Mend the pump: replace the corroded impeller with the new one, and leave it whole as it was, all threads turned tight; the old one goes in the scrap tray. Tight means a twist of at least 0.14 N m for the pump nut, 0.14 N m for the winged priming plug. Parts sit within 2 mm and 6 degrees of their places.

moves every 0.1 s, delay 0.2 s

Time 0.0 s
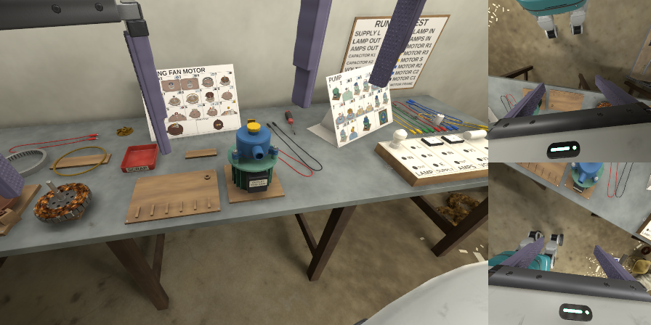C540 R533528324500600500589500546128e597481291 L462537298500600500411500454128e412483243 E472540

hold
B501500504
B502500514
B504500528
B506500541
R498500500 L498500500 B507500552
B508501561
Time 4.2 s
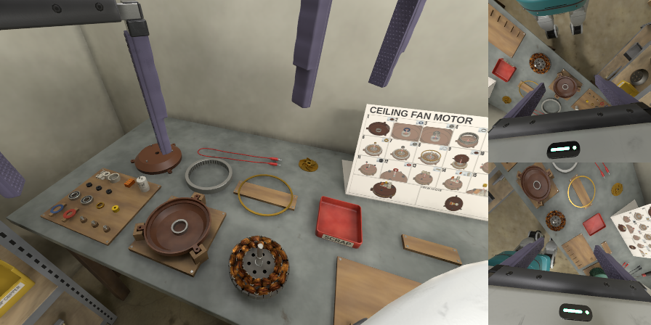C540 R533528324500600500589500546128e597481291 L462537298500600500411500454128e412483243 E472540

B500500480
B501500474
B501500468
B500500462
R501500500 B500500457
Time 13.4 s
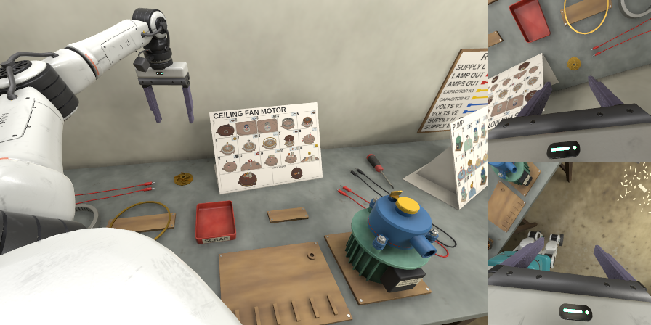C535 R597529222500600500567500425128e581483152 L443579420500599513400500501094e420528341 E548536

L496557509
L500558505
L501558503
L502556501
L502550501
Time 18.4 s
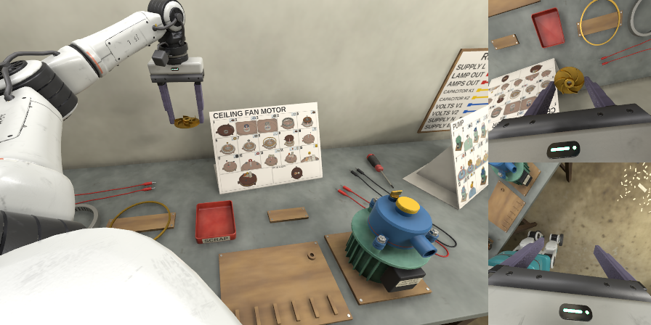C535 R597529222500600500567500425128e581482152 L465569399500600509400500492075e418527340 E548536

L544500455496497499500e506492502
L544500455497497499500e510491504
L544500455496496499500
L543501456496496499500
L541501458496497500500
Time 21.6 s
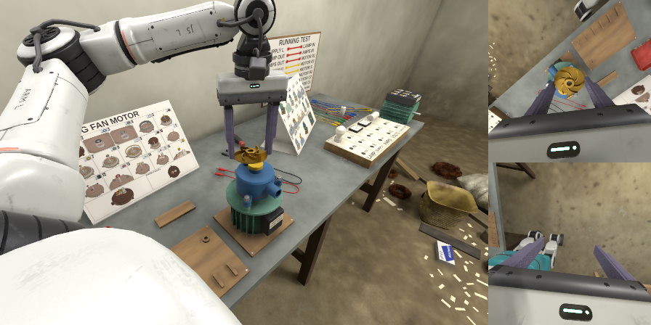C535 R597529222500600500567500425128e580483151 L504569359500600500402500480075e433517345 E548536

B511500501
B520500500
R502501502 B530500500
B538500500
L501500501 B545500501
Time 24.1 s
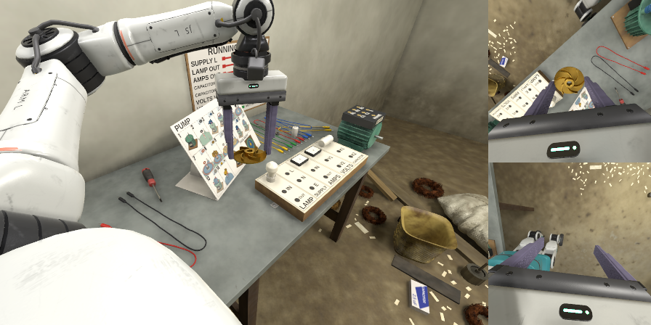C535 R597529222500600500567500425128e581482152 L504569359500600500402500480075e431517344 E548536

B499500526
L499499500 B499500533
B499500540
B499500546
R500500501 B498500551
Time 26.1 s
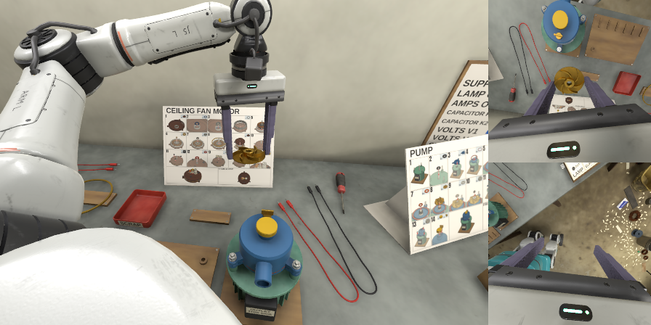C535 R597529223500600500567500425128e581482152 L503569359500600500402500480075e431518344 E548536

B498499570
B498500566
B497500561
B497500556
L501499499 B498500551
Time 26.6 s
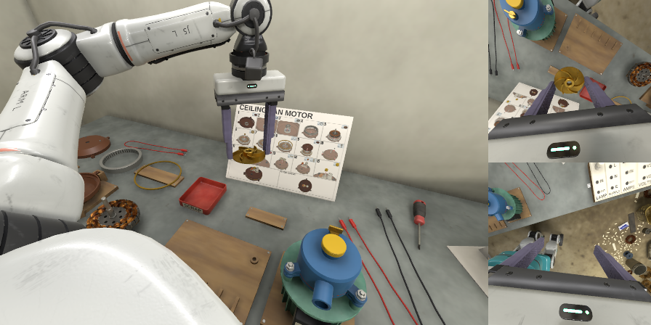C535 R597529223500600500567500425128e582482154 L503569359500600500402500480075e428518342 E548536

R500500499 B499500545
B499500538
R500500499 B499500532
B499500525
B499500518
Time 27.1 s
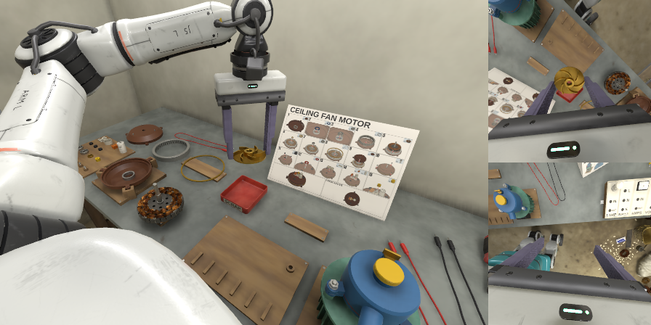C535 R597529223500600500567500425128e581482153 L503569359500600500402500480075e430517343 E548536

R501500499 L502499500 B499500511
hold
hold
hold
L499500500
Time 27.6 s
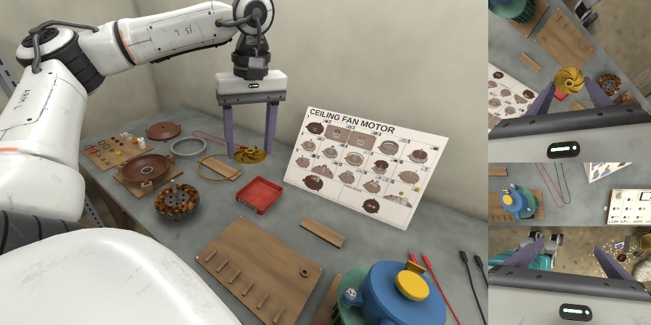C535 R597529222500600500567500425128e581482152 L504569359500600500402500480075e432517344 E548536

hold
hold
hold
E497501
E478508
E448519
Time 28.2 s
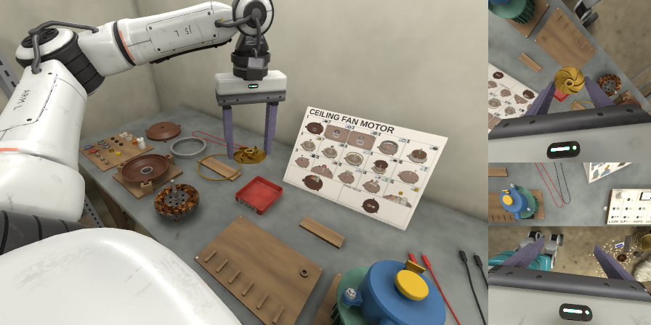C535 R597529222500600500567500425128e581482152 L504569359500600500402500480075e432517344 E548536

E417530
E399537
E400536
E422528
hold
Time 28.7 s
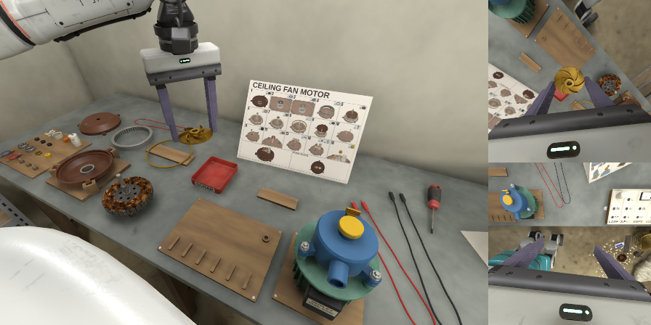C543 R594526259500600500589500454128e604480187 L459566354500600500415500447075e397515314 E527544

hold
hold
hold
hold
hold
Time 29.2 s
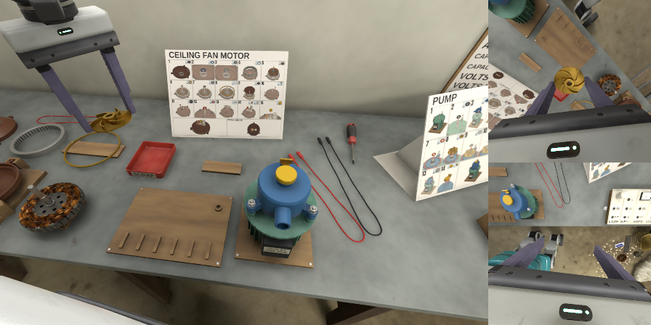C547 R587525279500600500596500473128e611479211 L434565343500600500429500430075e382514292 E515548

hold
L497502499505500505500
L494507497510500509500
L494521494507500507500
L495537493
L496550495
L498556497
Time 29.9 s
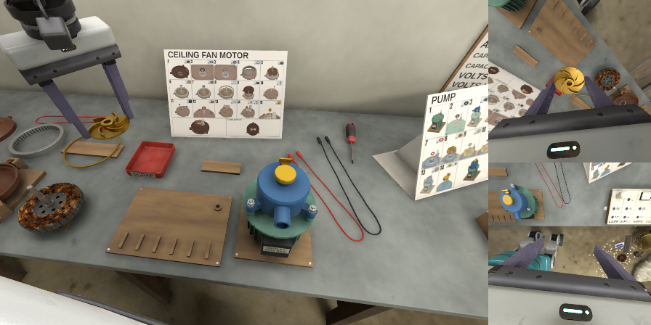C547 R587525279500600500596500473128e611479211 L432572342490599510429500430075e379518290 E515548

L499557498e496514499
L500557499e499512502
L500557499e502511505
L500557500
L500555501
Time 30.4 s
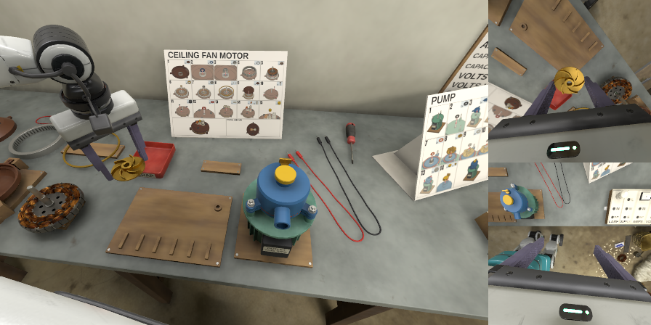C547 R587525279500600500596500473128e611479211 L431607340490599509429499430075e378526290 E515548

L500552500
L500541500
L501529500
L501519500
L500513500
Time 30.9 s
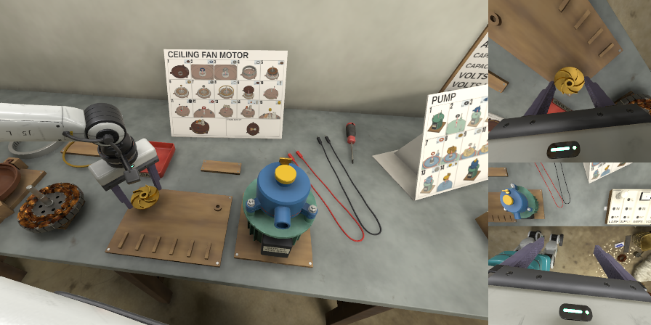C547 R587525279500600500596500473128e611479211 L431633340491599509429500430075e382532296 E515548

L499507501
L500502500500500500519
hold
hold
hold
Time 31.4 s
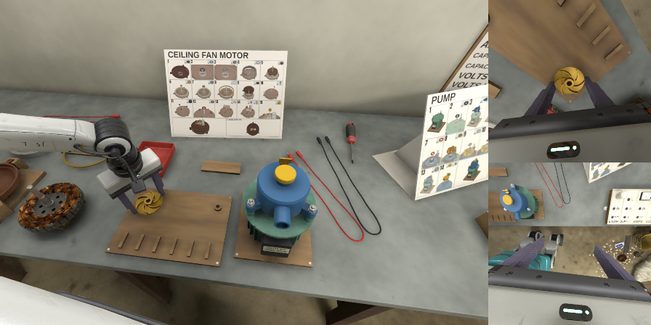C547 R587525279500600500596500473128e611479211 L431636340491599509429500430075e383533297 E515548

hold
L500501500500500500500
hold
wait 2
R502500499500501500500
R506500498501503500500
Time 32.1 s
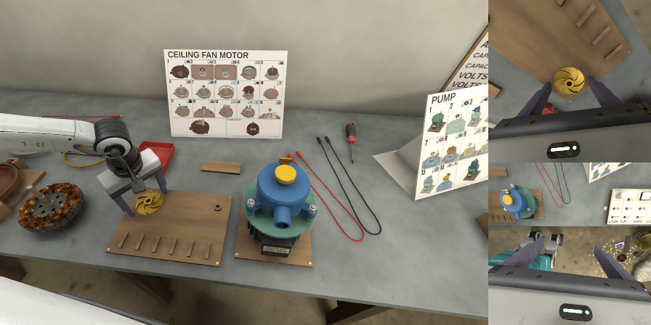C547 R587525279500600500596500473128e611479211 L431636340491599509429500430094e383533297 E515548

R510499496501505501500
R513499494502506501500e503504488
R517500493502508501500e503505483
R519501491503510501500e505508482
R522503489503511502500e507511480
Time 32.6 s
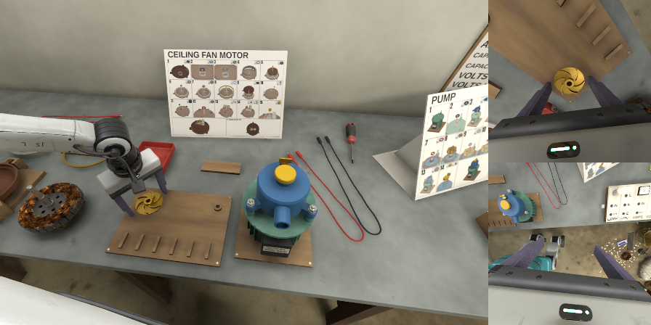C547 R594525276498600504592503462128e613481206 L431636340491599509429500430094e383533297 E515548

R523505487503512503500e508514479
R524506487503513504500e509517479
R524509486502513505500e509519479
R523513486502513505500e509522480
R521516487502513506500e510526481
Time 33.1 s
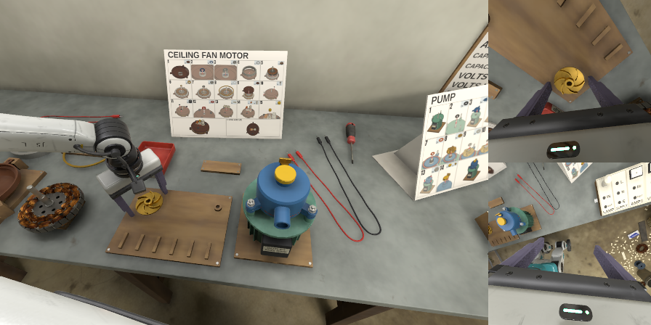C547 R606528269493599510581512443128e618491194 L431636340491599509429500430094e383533297 E515548

R518519488501513507500e511529484
R514522490501512508500e511531487
R511524494501510508500e511532491
R506526498500508508500e511533496
R501528502499506509500e511533502
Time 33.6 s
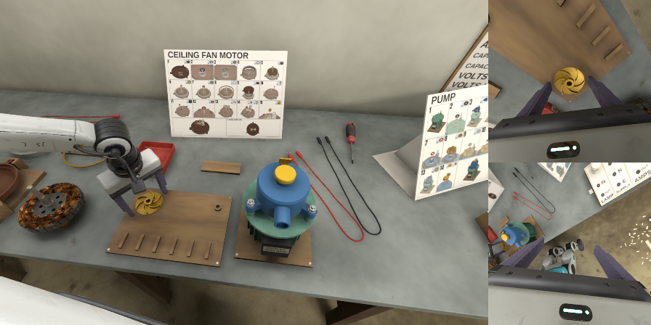C547 R615540263481597517563525427128e624508185 L431636340491599509429500430094e383533297 E515548

R497528506498505508500e511532507
R492526509498503507500e511531512
R488525512498501506500e511530517
R484523516497500504500e510527523
R481520518496498503500e509523528
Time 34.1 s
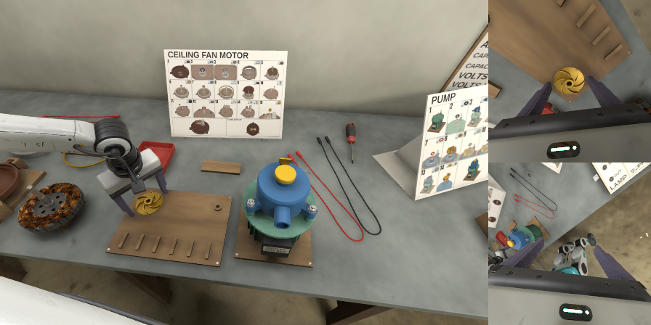C547 R611556268467593516553532421128e630526190 L431636340491599509429500430094e383533297 E515548

R479517519496497501500e507519530
R479514519497496499500 Le499503499
R479511518498496498500
R479509517497496496500
R480506517497495494500e501500533
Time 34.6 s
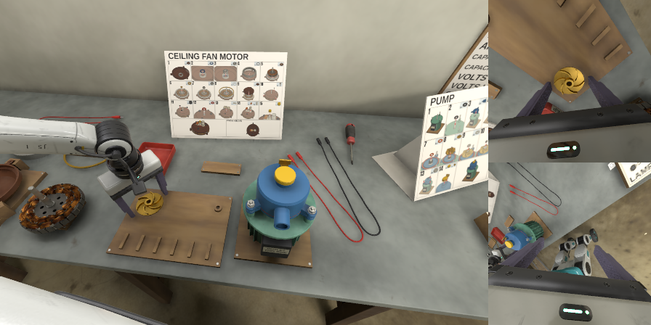C547 R601564278466594509557528423128e634540208 L431637340491599509429500430094e382534297 E515548

R482504515498495493500
R485502513498496492500
R487502512498497492500
R489501510499498492500e499477515
R492499508500498491500e500449497 Le501498502
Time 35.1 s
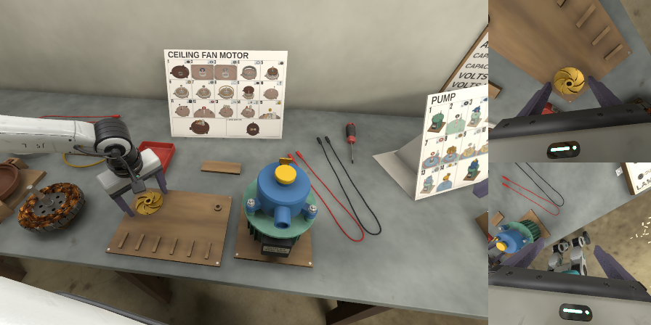C547 R592566286479598501566515426128e633540228 L431636340491599509429500430094e382534297 E515548

R495498507500498492500e498460501
R496499506500499492500e496478508
R497499505500499493500e496488510
R498498504500499495500e497491508
R499498503501500496500e498492504
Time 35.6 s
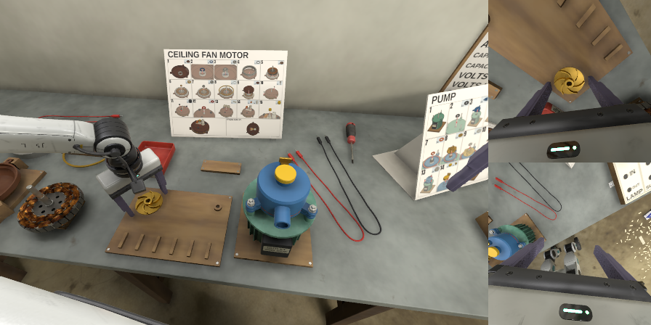C547 R588565289496600499570502429128e632524231 L431636340491599509429500430094e382534297 E515548

R499499502501500497500
R499500501500500498500
R500500501
hold
hold
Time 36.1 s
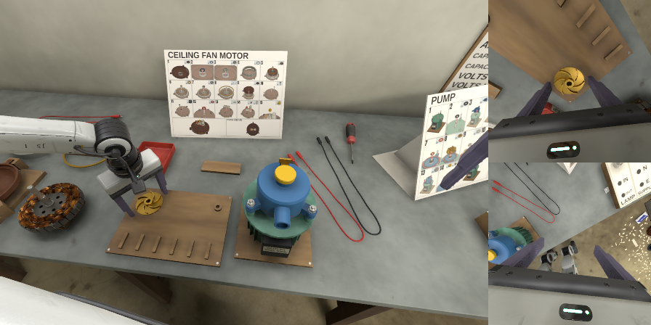C547 R588565290500600500570500429128e631522233 L431636340491599509429500430094e382534297 E515548

R500500500 L500488501500500500460
L500473501500500500460
L500456501501499500460e491487488
L500444500500498500500e492485488
L500439500499498500460e493485489
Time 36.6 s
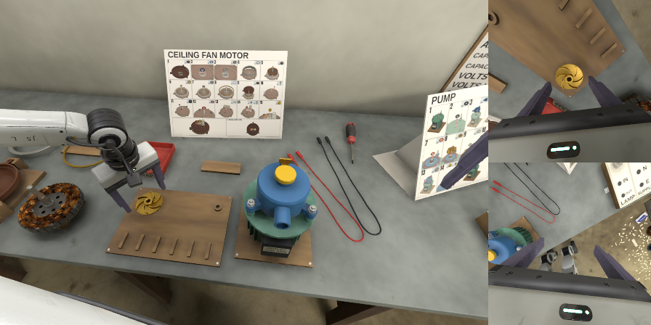C547 R588565290500600500570500429128e631522233 L431625340491599510429501430090e380531293 E515548

L500437500500498500466
L501437499
L505438498499499500500
L516441496499498500500
L528447492499497500500e517474515
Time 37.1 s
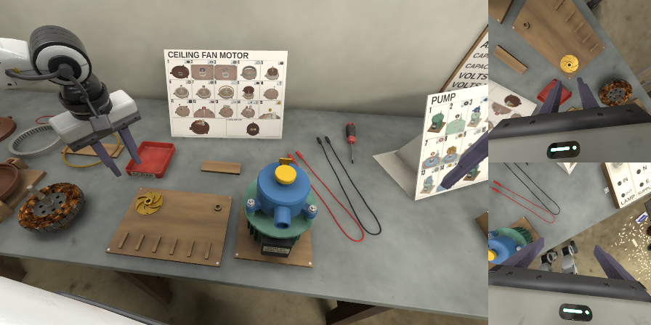C547 R588565290500600500570500429128e631522233 L433587340492599510431502427034e377524289 E515548

L542461488499498500500
L553475485498498499500
L559488484498498498500
L561496483498498498500e540480527
L562500482498499498500e544480525
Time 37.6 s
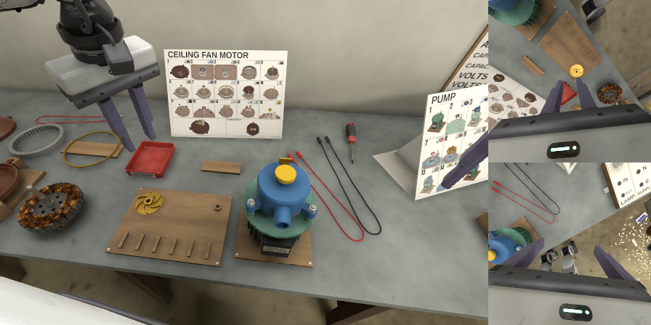C547 R588565290500600500570500429128e631522233 L456571333492599508434501425034e391511300 E515548

L563501482498499497500e547483522
L563501482498498497500e549487520
L562500483498498497500e551489517
L562500483498499497500e553491513
L563501483498499497500e555494509
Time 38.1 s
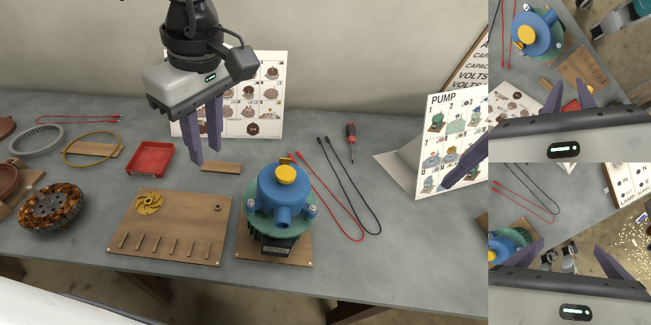C547 R588565290500600500570500429128e631522233 L493572322495600504437500422034e419501312 E515548

L563501483499498497500
L562501483499498497500
L560501483499499497500
L555500485499499497500
L542500489499499498500
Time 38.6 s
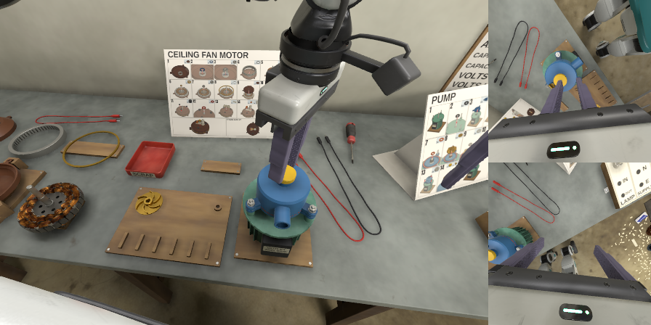C547 R588565290500600500570500429128e631522233 L527571312498600501439500421034e450500314 E515548

L528501493499499498500
L514500497
L504500499
hold
hold
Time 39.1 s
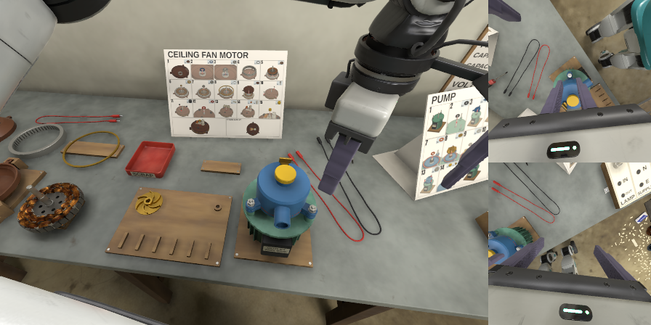C547 R588565290500600500570500429128e631522233 L537572309500600500440500420034e462501312 E515548

L499513501500500500487e500502501
L498527502
L498537502500501500500
L499540502
L499535501
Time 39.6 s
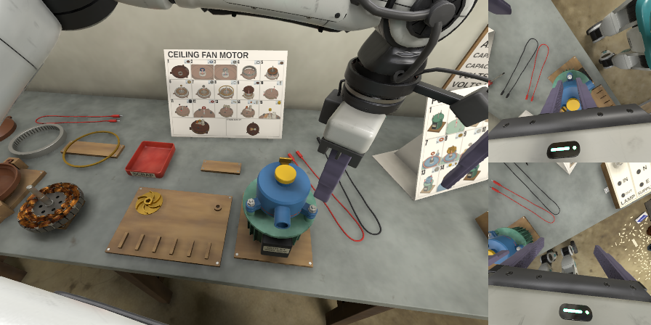C547 R588565290500600500570500429128e631522233 L536582310500600500440500420034e462505314 E515548

L500527500
L500519500
L500513500
L500507500
hold
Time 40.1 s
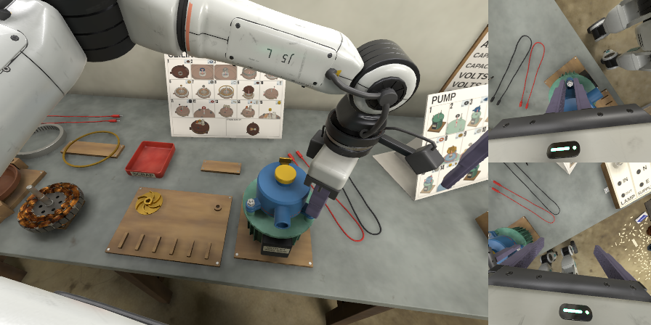C547 R588565290500600500570500429128e631522233 L536596310500600500440500420021e463511316 E515548

hold
L500499500500500500479
hold
hold
hold
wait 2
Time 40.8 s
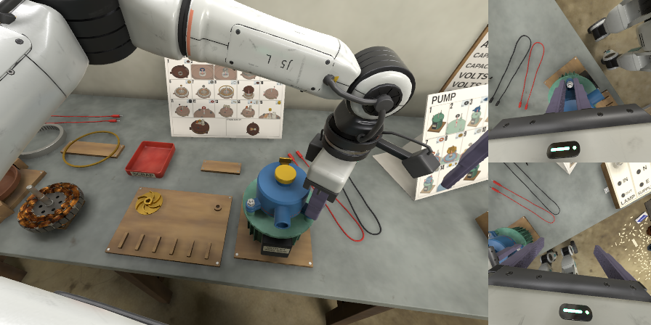C547 R588565290500600500570500429128e631522233 L536596310500600500440500420012e463512316 E515548

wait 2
L501500501500482500500
L501500502500464500500
L501500502501458500500e502490496
L501500502501461500510
L500500501500476500506
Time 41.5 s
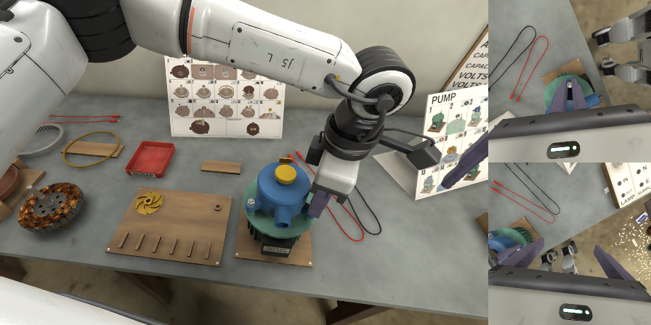C547 R588565290500600500570500429128e631522233 L536596310500600500471500404012e464509315 E515548

L500500501
L500500501501499499500
hold
L500500500500500500500
L501500499500503501500
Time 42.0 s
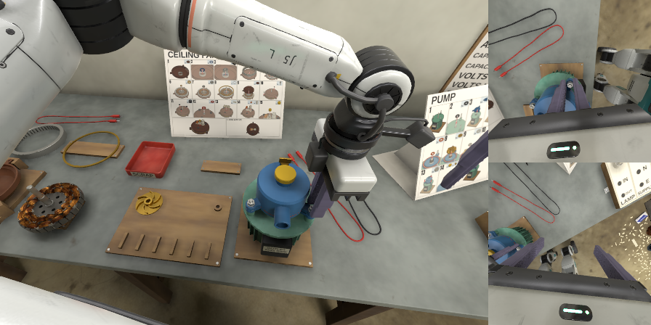C547 R588565290500600500570500429128e631522233 L536596311500600500500500400018e464508315 E515548

L502500498500520500500
L504500497500537500500
L502501497500544500500e501506502
L499501497500545500500
L498500497500545500500
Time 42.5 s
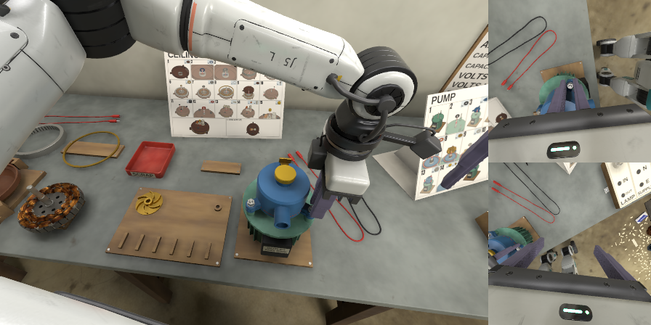C547 R588565290500600500570500429128e631522233 L537597310500600500455500411018e464511315 E515548

L498500498500542500482
L498500499500526500500
L499500499
L500500499
hold
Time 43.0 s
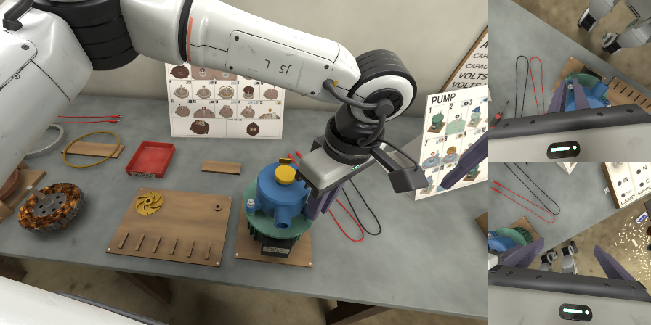C547 R588565290500600500570500429128e631522233 L536597309501600500413501450018e463514317 E515548

hold
L501500500500497500500
L502500501500480500500
L503500502500462500500
L503500503500455500500
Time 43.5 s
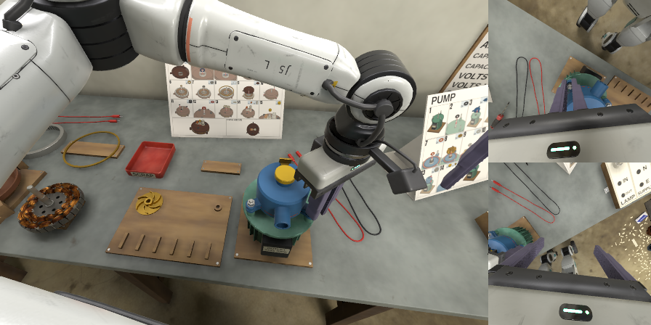C547 R588565290500600500570500429128e631522233 L536597309500600500421500439012e463513317 E515548

L503500503500453500500e504490495
L502500504500453500500
L501500504500453500500
L501500504500453499500
L500500504500457499510
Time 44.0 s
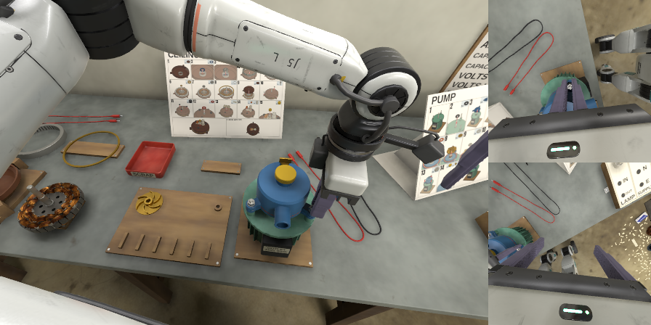C547 R588565290500600500570500429128e631522233 L537596310500600500489500401012e465509315 E515548

L500500503501473500506
hold
L500500501500499500500
hold
hold
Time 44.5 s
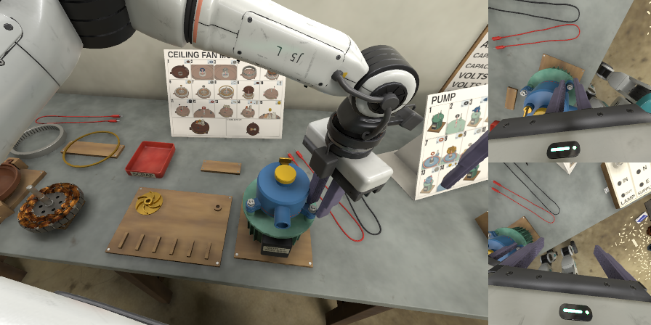C547 R588565290500600500570500429128e631522233 L537596311500600500539500408022e465507314 E515548

L500500500500504500500
L501500498500524500500e500500500
L501500496500544500500
L500500495500553500500
L498500496500554500500
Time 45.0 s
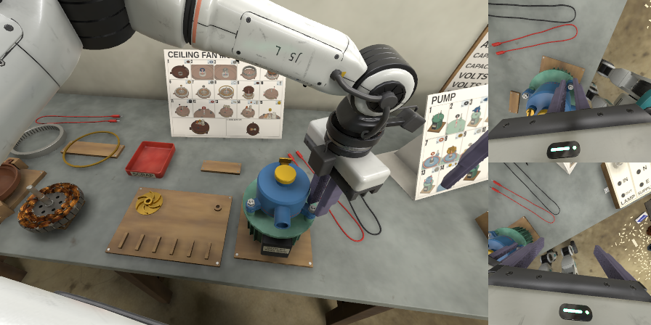C547 R588565290500600500570500429128e631522233 L537596311500600500505500400018e465508314 E515548

L498500496500554500500
L498501496500554500500
L497501497500554500500
L496500498500554500500
L496500499500555500500e497504502
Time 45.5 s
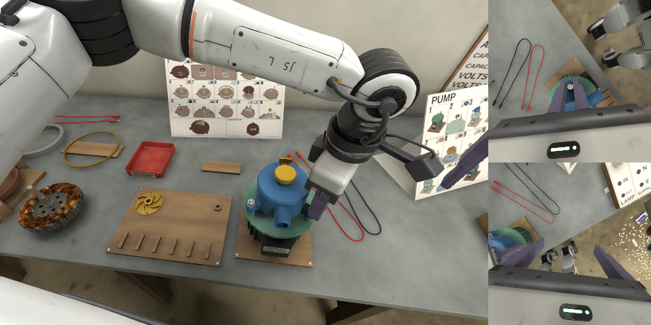C547 R588565290500600500570500429128e631522233 L536596309500600500416500446018e463514317 E515548

L497500500501551500482e497504502
L498500500501531500500
L499500499500510501500
hold
L500500500500500500500
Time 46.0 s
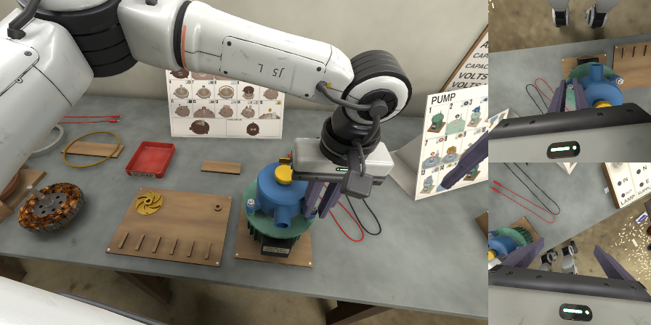C547 R588565290500600500570500429128e631522233 L535596308500600500401500513016e461516318 E515548

hold
L501500500500496500500
L502500500500476500500
L504500501500456500500
L504500501500448499500
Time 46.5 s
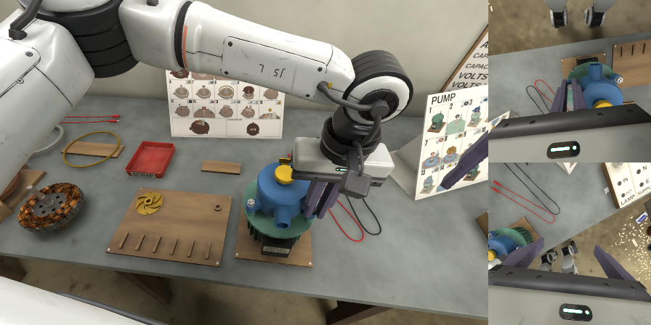C547 R588565290500600500570500429128e631522233 L535596308500600500400500505012e462516318 E515548

L504500502500446499500e504490496
L504500503500446500500e504488495
L503500504500446500500
L502500504500446499500
L502500504500446499500
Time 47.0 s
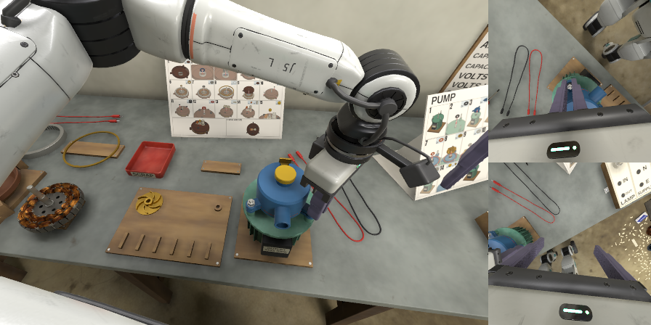C547 R588565290500600500570500429128e631522233 L537596309500600500451500413012e464511316 E515548

L501500505500445500500
L500500504500449500510e503488494
L500500503501469500506
L500500501501490500500
L501500501
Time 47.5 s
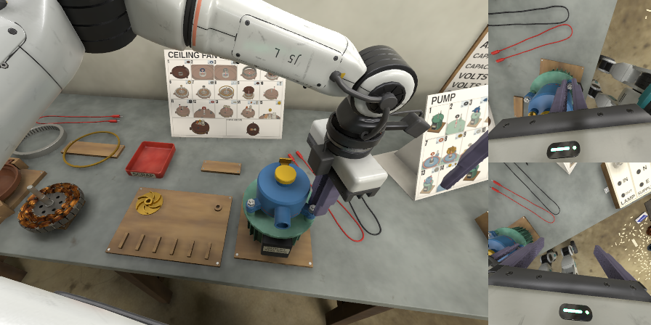C547 R588565290500600500570500429128e631522233 L537596311500600500536500407012e465506313 E515548

hold
hold
L499500499500504500500
L500500498500523500500
L500500497500544500500
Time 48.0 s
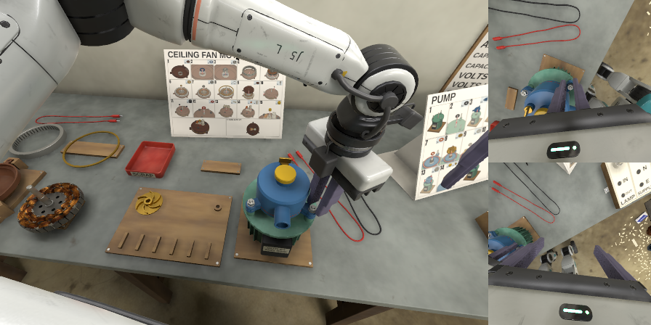C547 R588565290500600500570500429128e631522233 L537596311500600500537500407018e465506313 E515548

L500500496500553500500
L499500496500554500500
L499500496500554500500
L498500496500555500500e498507503
L497501497500555501500e497506503
